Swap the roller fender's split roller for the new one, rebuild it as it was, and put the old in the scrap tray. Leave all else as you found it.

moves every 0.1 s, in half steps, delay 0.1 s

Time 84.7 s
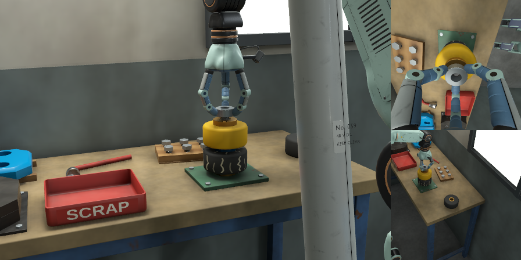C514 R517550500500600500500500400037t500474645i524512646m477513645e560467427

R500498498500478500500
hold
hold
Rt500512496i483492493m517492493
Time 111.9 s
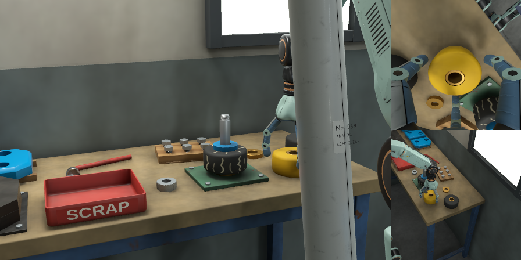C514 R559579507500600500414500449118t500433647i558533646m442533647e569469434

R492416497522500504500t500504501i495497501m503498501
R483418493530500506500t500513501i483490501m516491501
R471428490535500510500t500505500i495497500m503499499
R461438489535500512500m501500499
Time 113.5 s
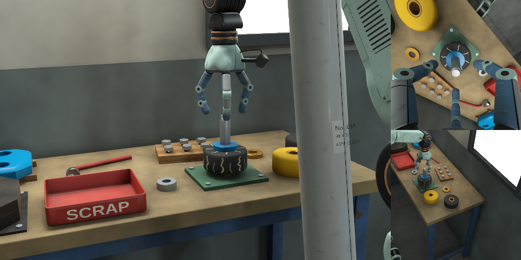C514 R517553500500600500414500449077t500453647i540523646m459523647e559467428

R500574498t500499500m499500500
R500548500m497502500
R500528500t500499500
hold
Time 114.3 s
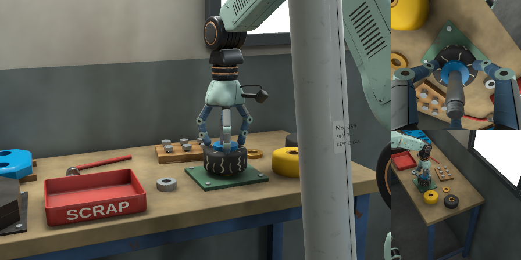C514 R517569500500600500414500449073t500455646i538522646m461522646e557470432

Rt500512500i490494500m510494500
Rt500504499i495498499m505497499
Rt500513496i485491494m516490494
Rt500522491i473484487m528484486
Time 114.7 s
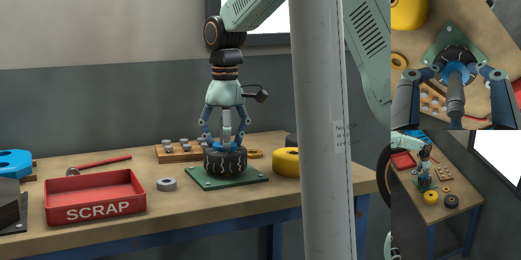C514 R517569500500600500414500449053t500466647i529517646m470518647e557470432

Rt500527489i469482483m533481482
Rt500526489
R500494500m531482483
R500484500
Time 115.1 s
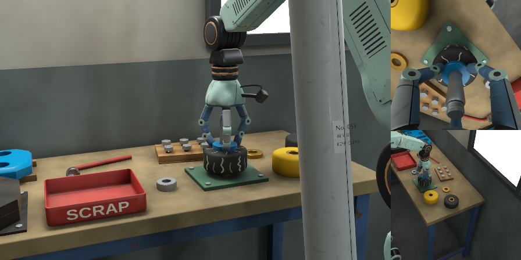C514 R517569500500600500414500449050t500467646i528516646m471517646e557470432

R500464500
R500442500
R500430500
R500426500
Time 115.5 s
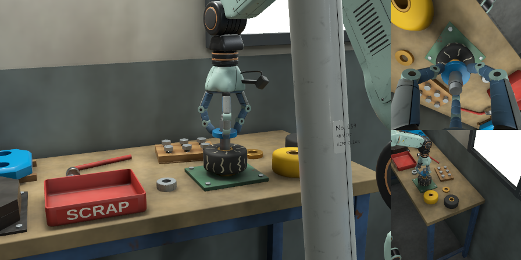C514 R517560500500600500414500449050t500467646i528516646m471517646e558468429

R500434500
R500452500
R500474500
hold
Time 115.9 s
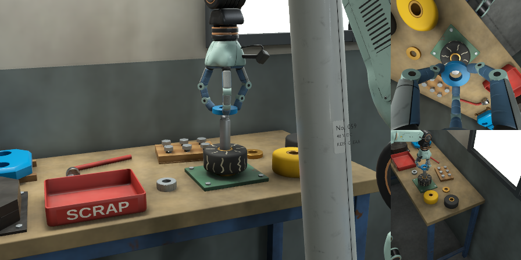C514 R517547500500600500414500449050t500467646i528516646m471517646e560466426

hold
hold
hold
R486494501504500502500
R468490502511500507500
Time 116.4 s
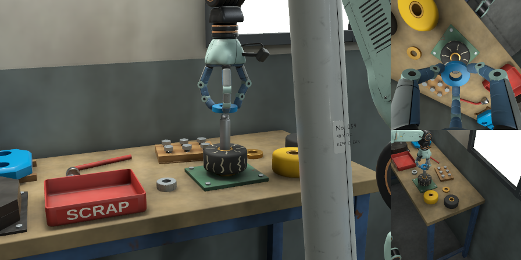C514 R517547500500600500414500449050t500467646i528516646m471517646e560466426

R448494504519500513500
R432502503525500518500
R424508503530500522500
R424514503530500524500
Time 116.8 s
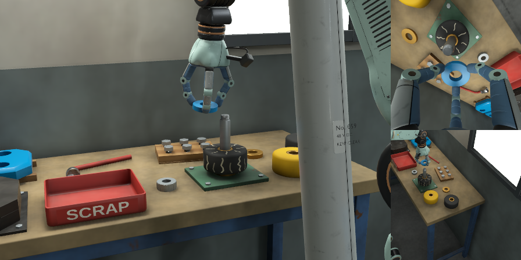C514 R504546501489598516414499449050t500467646i528516646m471517646e560465423

R424526503528500526500
R422538504524500524500
R424554505507500512500
R430566507488498495500
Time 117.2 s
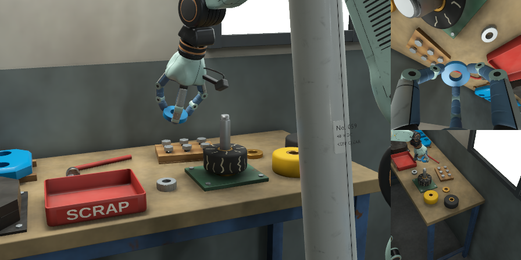C514 R487552503474591533415494448050t500467646i528516646m471517646e558464421

R444572508477498484500
R460574507472500478500
R474574504472500476500
R480576503472500476500
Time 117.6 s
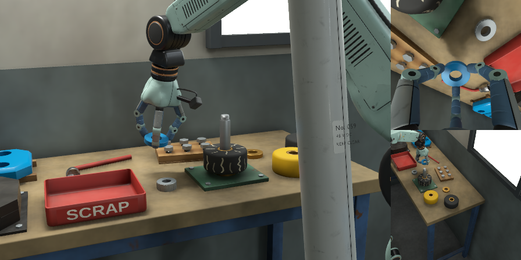C514 R476568504486598516414496449050t500467646i528516646m471517646e543476433

R488576503476500480500
R494574502485500485500
R500554502493500492500m531480483
R500534500
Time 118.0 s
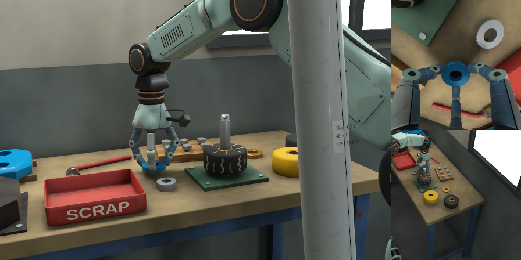C514 R474585504500600501414500449050t500467646i528516646m471517646e532492444

R500516500
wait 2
R500500500t500513496i484490494m517490494
R500498500t500499500i499500500m501500500
R500484500t500498500i502501500m498501500
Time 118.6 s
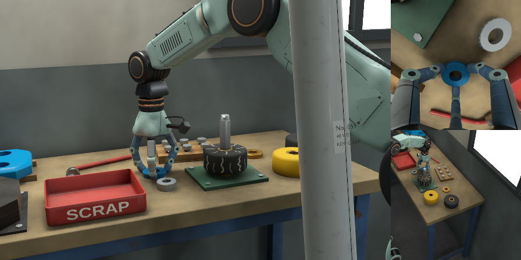C514 R474587504500600500414500449050t500467646i528516646m470517646e531495445

R500466500500500502500i500501500m499500500
R504442498509500509500t500499500i501501500m499501500
R508424497517500517500t500495500i505503500m496502500
R514418495524500522500t500481500i518510500m484510500
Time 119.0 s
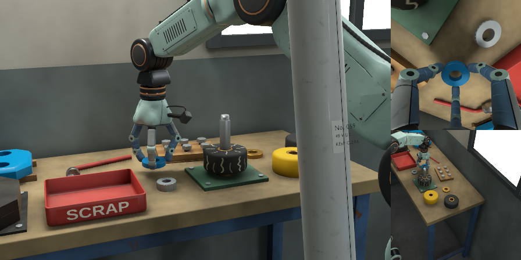C514 R474578504495600505414499449056t500464646i530518646m468518646e533490442

R520424497528500524500t500471500i526515500m475515500
R528428496528500524500t500476500i524513500m477513500
R536430493526500522500t500485500
R554430494521500517500
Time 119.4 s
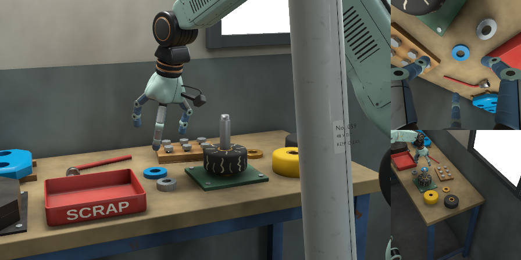C514 R479561504478594525415494448114t500435647i556532647m444532647e547473431

R568434493515502507500
R574446495497502492500
R572462497480500479500
R572476499472500474500
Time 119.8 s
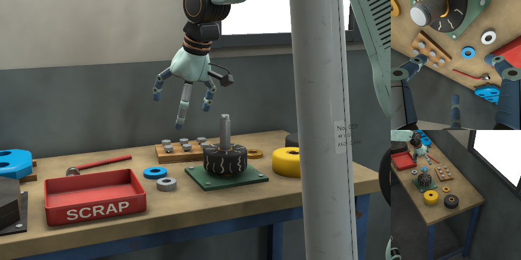C514 R494548502477593530415496448121t500431647i559534646m440534647e560463420

R574484497470500474500
R574490497470500476500
R574498497470500478500
R556522498477500484500
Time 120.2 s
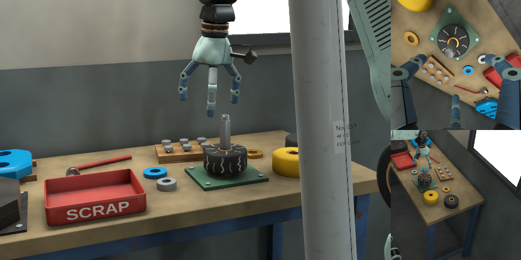C514 R510545500494599509414499449121t500431647i559534646m440534647e561464423

R534546500485500491500
R516574499494500494500
R504594500
R500592500
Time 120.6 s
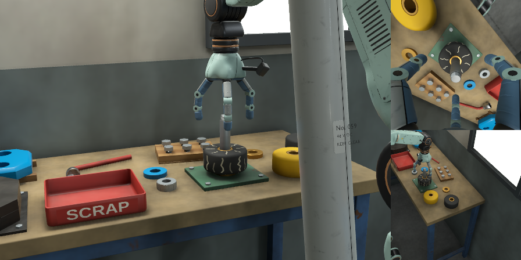C514 R517557500500600500414500449121t500431647i559534646m440534647e559467428

R500582500
R500558498
R500536498
R500518500
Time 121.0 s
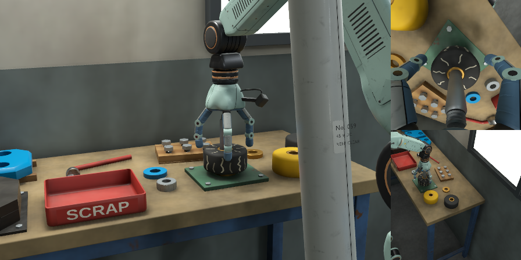C514 R517573500500600500414500449121t500431647i559534646m440534647e556471432

hold
hold
hold
Rt500514500i489494500m511494500
hold
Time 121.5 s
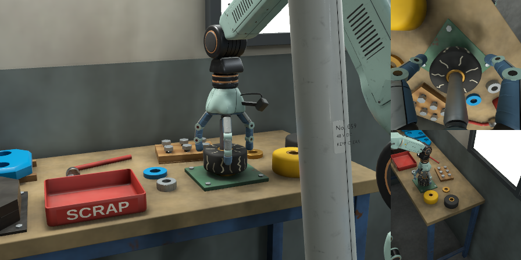C514 R517574500500600500414500449120t500432647i559534646m441534647e556471433

Ri489494500m510494500
Rt500499500i495497500m501500500
Rt500497500i493496500m507496500
Rt500509500i479488498m522488498
Rt500522499i466480493m535480493
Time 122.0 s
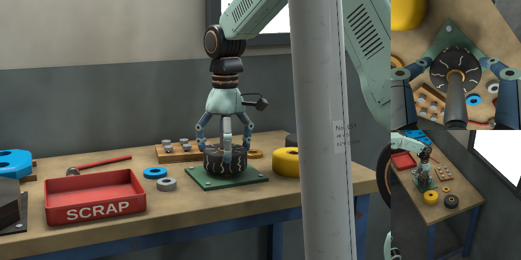C514 R517574500500600500414500449101t500441647i549528646m449529647e556471433

Rt500525498i462479491m539479491
R500492500i462481490
R500480500
R500458502i464482491m537481492
